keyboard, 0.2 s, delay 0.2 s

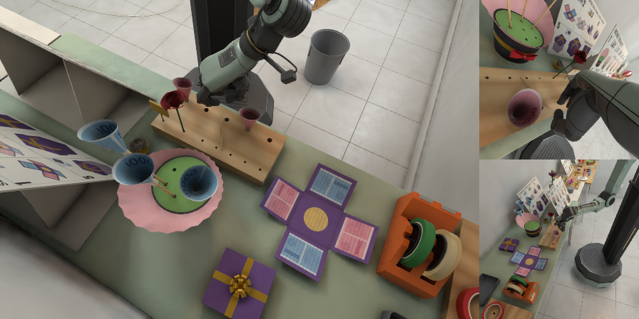R -23 536 440, -1 99 13, -97 2 -23, 3, tips 22 40 129, 24 73 130, 8 52 89, -13 48 80. Camera 1369, 3 89 46, 100 -4 0

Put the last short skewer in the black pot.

> a4 s5 k3 e3 j2 x1
